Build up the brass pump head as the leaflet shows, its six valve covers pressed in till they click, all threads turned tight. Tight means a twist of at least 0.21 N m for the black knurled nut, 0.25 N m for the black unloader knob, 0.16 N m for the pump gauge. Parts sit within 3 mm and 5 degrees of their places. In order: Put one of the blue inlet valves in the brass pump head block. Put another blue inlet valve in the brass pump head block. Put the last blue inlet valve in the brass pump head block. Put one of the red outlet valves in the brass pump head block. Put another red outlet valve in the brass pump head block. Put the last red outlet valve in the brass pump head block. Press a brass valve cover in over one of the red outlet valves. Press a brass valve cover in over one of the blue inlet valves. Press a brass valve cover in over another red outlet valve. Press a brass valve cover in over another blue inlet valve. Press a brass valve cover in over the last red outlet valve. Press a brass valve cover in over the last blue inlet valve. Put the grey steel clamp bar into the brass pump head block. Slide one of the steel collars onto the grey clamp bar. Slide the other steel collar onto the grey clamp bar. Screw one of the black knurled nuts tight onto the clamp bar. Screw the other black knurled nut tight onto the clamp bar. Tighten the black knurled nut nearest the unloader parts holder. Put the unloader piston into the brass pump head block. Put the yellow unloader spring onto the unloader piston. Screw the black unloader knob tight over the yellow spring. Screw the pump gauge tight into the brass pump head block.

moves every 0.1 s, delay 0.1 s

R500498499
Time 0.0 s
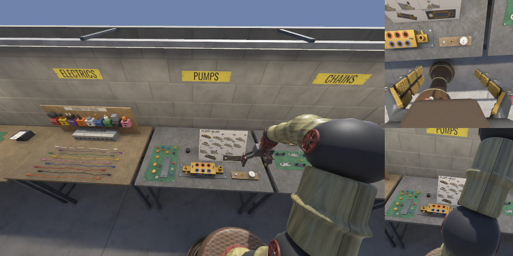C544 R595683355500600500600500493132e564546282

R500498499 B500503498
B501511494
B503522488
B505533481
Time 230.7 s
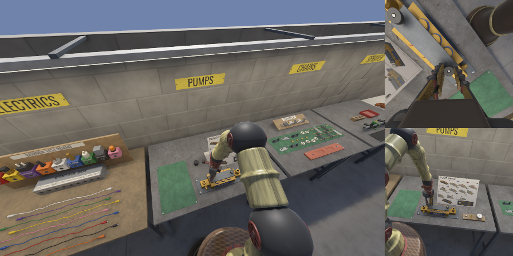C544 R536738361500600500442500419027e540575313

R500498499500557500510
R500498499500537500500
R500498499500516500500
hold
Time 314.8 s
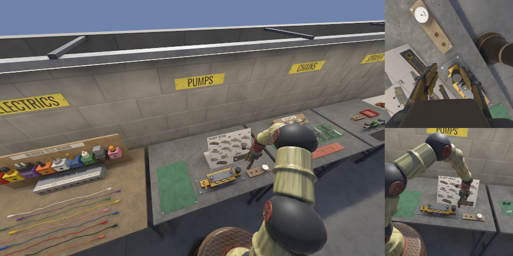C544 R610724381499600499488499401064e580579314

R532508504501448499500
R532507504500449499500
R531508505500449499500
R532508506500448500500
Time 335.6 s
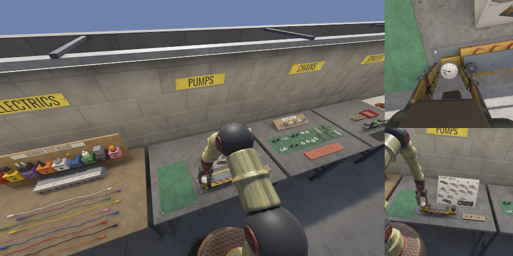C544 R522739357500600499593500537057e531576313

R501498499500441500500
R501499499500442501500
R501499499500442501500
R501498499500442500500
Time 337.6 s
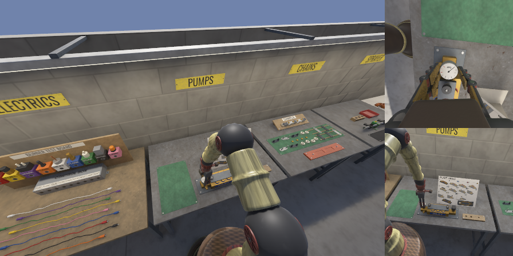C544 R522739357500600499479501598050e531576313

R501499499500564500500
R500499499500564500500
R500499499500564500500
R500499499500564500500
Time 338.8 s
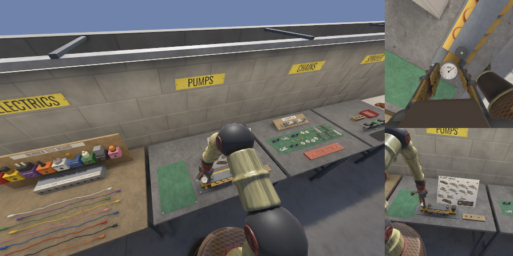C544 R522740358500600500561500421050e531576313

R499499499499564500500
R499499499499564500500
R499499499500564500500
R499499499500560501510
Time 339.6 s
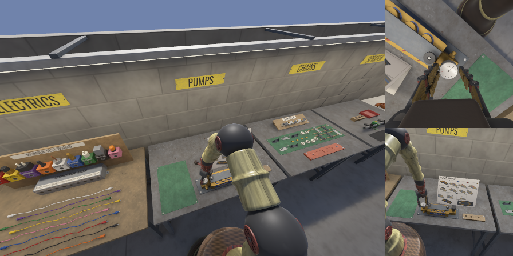C544 R522740358500600500444500417060e531576313

hold
hold
hold
hold
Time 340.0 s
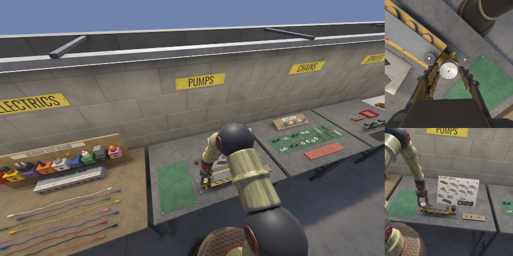C544 R522740357500600500444499417057e531576313

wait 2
R501498499500477500500
R501498499500455500500
R501498499500443500500
R501498498500442500500
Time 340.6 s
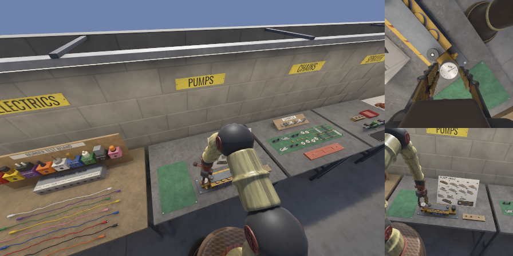C544 R522740357500600499481499402057e531576313

R501498498500442500500
R501498499500442500500
R501499499500442500500
R501499499500442500500
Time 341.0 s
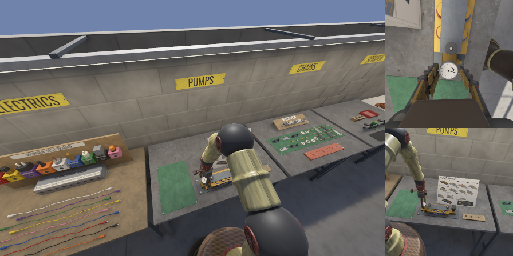C544 R522739357500600499558499419057e531576313

R501498499500442501500
R501498499500442501500
R501498499500442500500
R501498499500441500500
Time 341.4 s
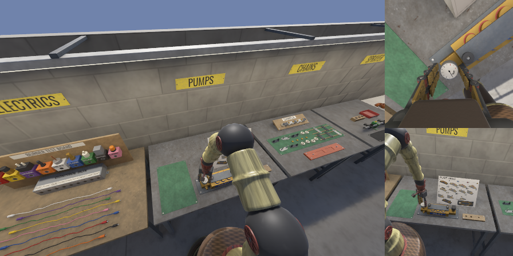C544 R522740357500600499599500487057e531576313

R501498499500442500500
R501498499500442500500
R501499499500442500500
R501498499500442500500
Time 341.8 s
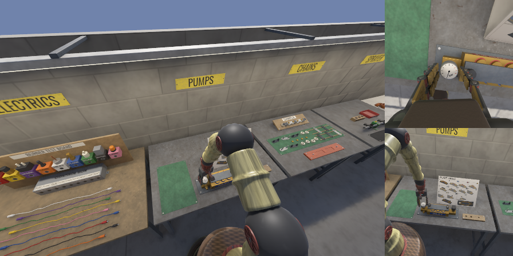C544 R522739357500600499577500564057e531576313

R501498499500442501500
R501498499500442501500
R501499499500442500500
R501499499501442500500
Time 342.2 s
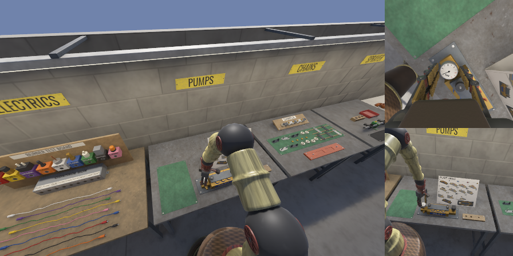C544 R522739357500600499507501600057e531576313

R500498499501442500500
R501498499500446500460
R501498498500464500460
R501498499500485500460
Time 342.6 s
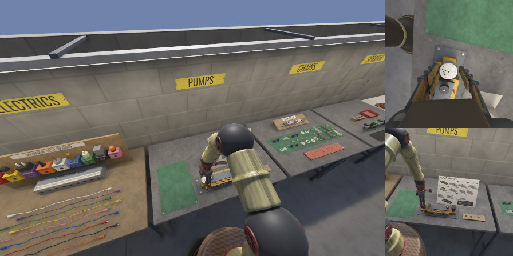C544 R522739357500600499435501576057e531576313

hold
hold
R501499499500500501460
R500499499500500501490
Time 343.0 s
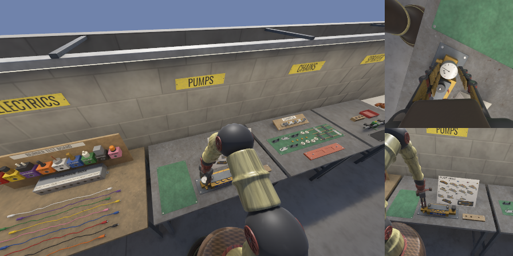C544 R522739357500600499431501572051e531576313

R500499499500501500490
R500499499500501500490
hold
R500499499500504500500
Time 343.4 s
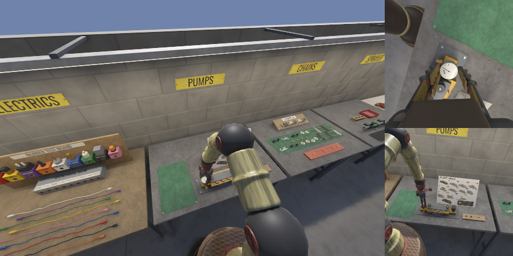C544 R522739357500600499431501572050e531576313

R500499499500523500500
R500499499500544500500
R500499499500556500500
R500499499500558500500
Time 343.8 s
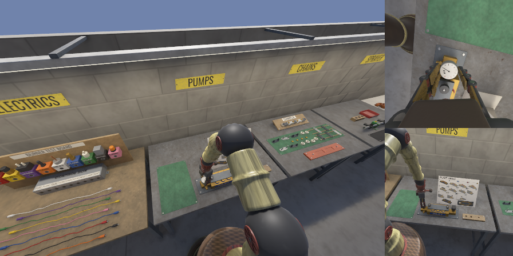C544 R522739357500600499464501593050e531576313

R500499499500559500500
R500499499500559500500
R500499499500559500500
R500499499500559500500
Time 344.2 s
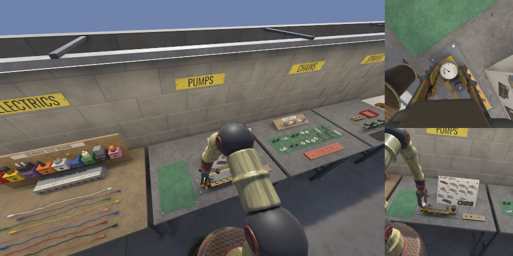C544 R522739357500600499543501590050e531576313

R500499499500560500500
R500499499500560500500
R500499499500559500500
R500499499500559500500
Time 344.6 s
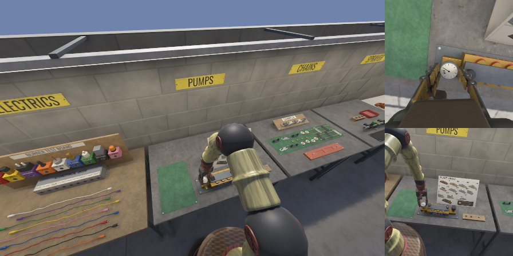C544 R522739357500600499596500530050e531576313

R500499499500559500500
R500499499500559500500
R500499499500559499500
R500499499500559499500
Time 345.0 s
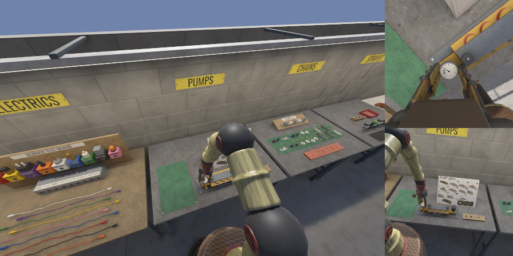C544 R522740358500600499587500451050e531576313

R500499499500559499500
R500499499500559500500
R500499499500559500500
R500499499499560500500
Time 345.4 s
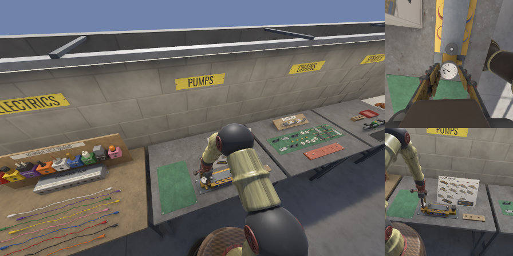C544 R522740358500600500524500403050e531576313

R499499499500560500500
R499499499500555500510
R500499499500536500507
hold
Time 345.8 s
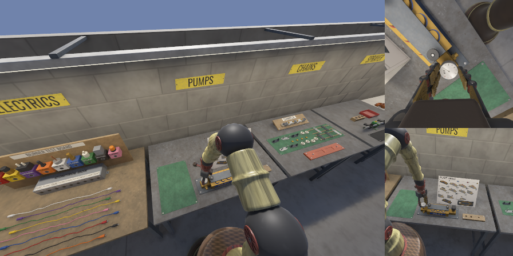C544 R522740357500600500449500414050e530576313

R500499499500503501500
hold
hold
hold
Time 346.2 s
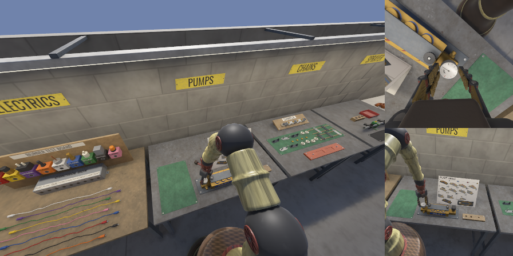C544 R522740357500600500444500417057e531576313

hold
R501498499
R501498499500497500500
R501498499500478500500
R501498499500457500500
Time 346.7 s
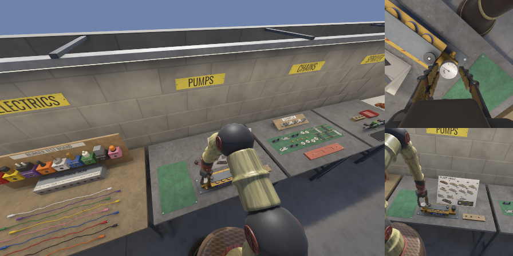C544 R522740357500600500447500415057e531576313

R501498499500444500500
R501498499500442500500
R501499499500442500500
R500499499500442500500
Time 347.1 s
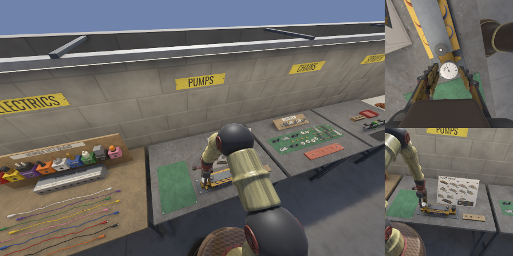C544 R522740357500600500520500402057e531576313

R501498499500442500500
R501498499500442500500
R501498499500442500500
R501498498500442500500
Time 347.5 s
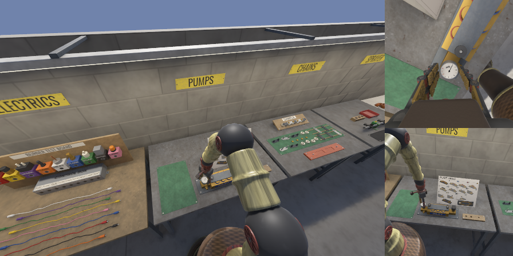C544 R522740357500600500585500448057e531576313

R501498499500442500500
R501498499500442500500
R501499499500442500500
R501498499500442500500
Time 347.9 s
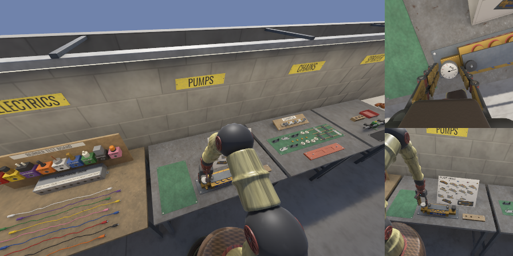C544 R522739357500600500596500526057e531576313

R501498499500442500500
R501498499500442500500
R501499499500442500500
R501498499500442500500
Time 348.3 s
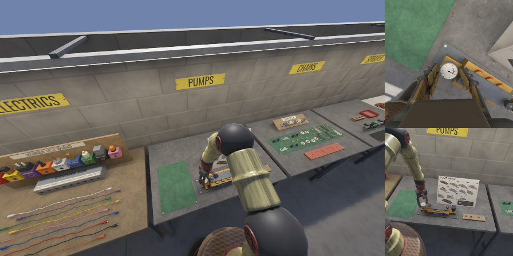C544 R522739357500600500547500588057e531576313

R501498499500442500500
R501498499500442500500
R501498499500442500500
R500498499500445500460
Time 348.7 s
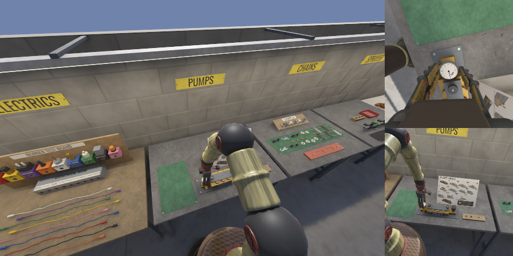C544 R522739357500600500468500595057e531576313

R500498499500464500460
R501499498500485500460
hold
R501499499500500500460
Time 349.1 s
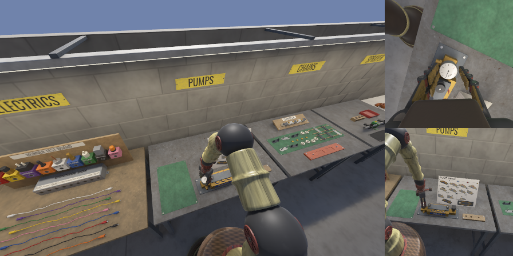C544 R522739357500600500431501573052e531576313

R501498499500501500490
R501498499500501501490
R501498499500500500490
R501498499500504500500
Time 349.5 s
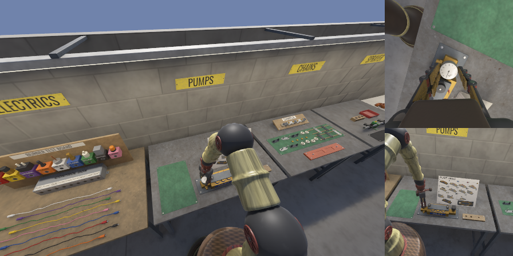C544 R522739357500600499432501573050e531576313

R501498499500523500500
R501498499500544500500
R501498499500555500500
R501498499500558500500
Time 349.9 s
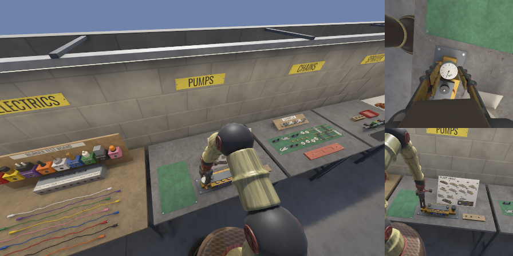C544 R522739357500600499466501594050e531576313

R501498499500558500500
R501498499500558500500
R501498499500558500500
R501498499500558500500
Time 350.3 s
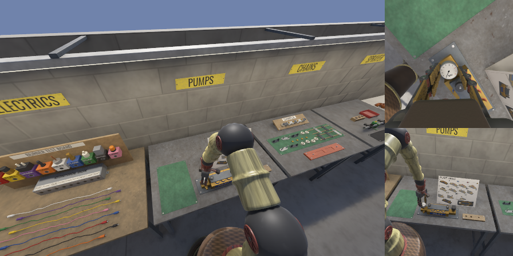C544 R522739357500600499545501589050e531576313

R500498498500558500500
R500498498500558500500
R500498498500558500500
R500498498500558500500
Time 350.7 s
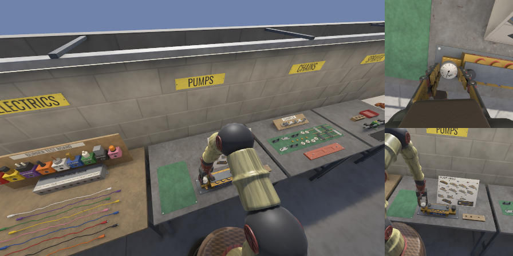C544 R522740357500600500596500529050e531576313

R500498498500558500500
R500498498500558500500
R500498498500558500500
R499498499499558500500
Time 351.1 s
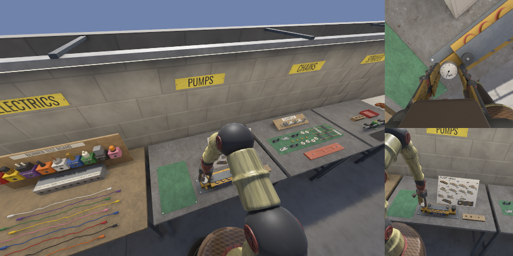C544 R522740357500600500586500450050e531576313

R499498499499559500500
R499498499499559500500
R499498499500558500500
R499498499499558500500
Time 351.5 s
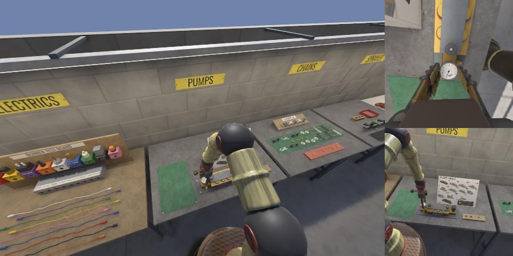C544 R522740357500600500522500402050e530576313

R499498499499558500500
R499498499500554500510
R499498500500535500507
R499498500500515501500
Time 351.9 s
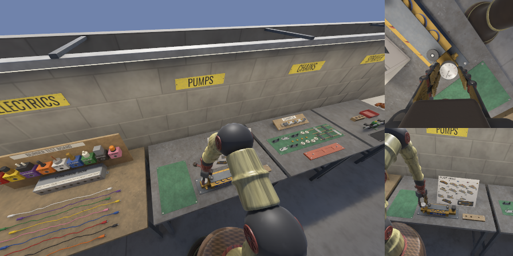C544 R522740357501600500448500415050e530576313

hold
hold
hold
hold
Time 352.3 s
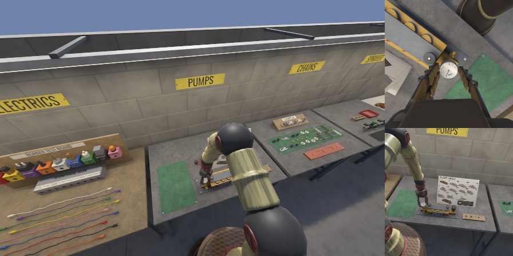C544 R522740358500600500443500418057e531576313

hold
hold
R501499498500477500500
R501499499500454500500
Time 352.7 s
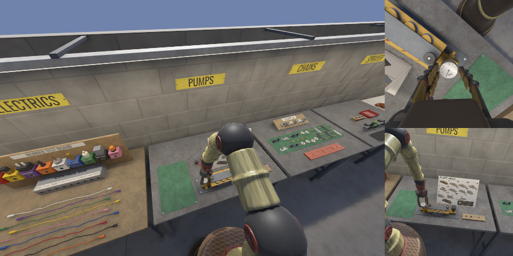C544 R522740357500600500444500417057e531576313

R501498499500442500500
R501498499500442500500
R501498499500442500500
R501498499500442500500
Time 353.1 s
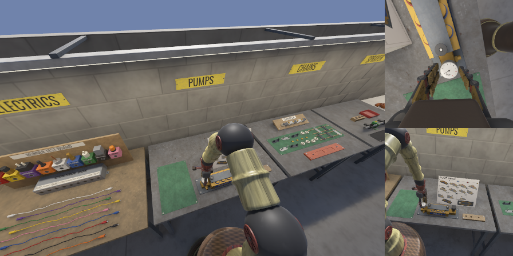C544 R522740357500600500520500402057e531576313

R501498499500442500500
R501498499500442500500
R501498499500441500500
R501498499500441500500
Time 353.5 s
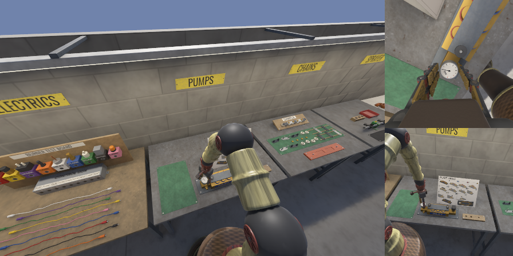C544 R522740357500600500585500448057e531576313

R501498499500442500500
R501499499500442500500
R501499499500442500500
R501498499500442500500
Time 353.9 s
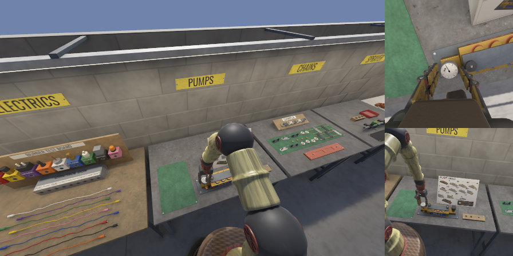C544 R522740357500600500596500527057e531576313

R501498499500442500500
R501498499500442500500
R501498498500442500500
R501498499500442500500
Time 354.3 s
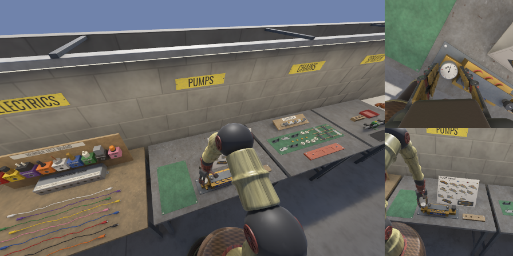C544 R522739357500600500546500589057e531576313

R501498499500441500500
R501499499500441500500
R501498499500442500500
R500498498500446500460
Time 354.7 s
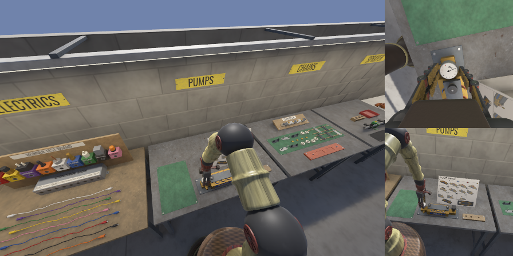C544 R522739357500600500466500594057e531576313

R500498499500465501460
R501499498500485500460
hold
R501498499500500500500
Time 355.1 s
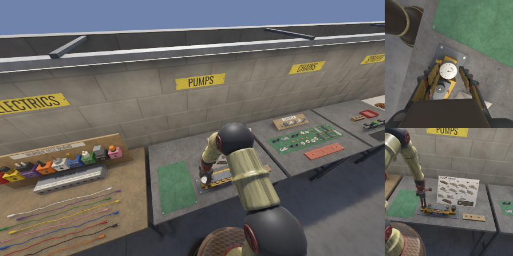C544 R522739357500600500431501572057e531576313

R501498499500501501460
R501498500500500500460
R500498500500500500490
R500498500500500500490
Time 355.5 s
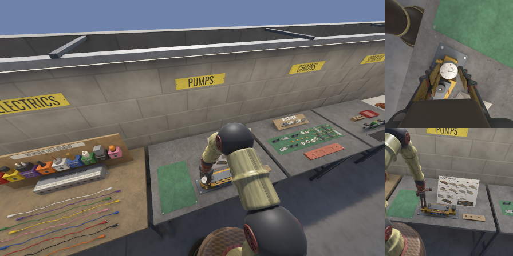C544 R522739357500600499431501572051e531576313

R500498500500500500490
R500498500501504500500
R500498500501523500500
R500498500500545500500
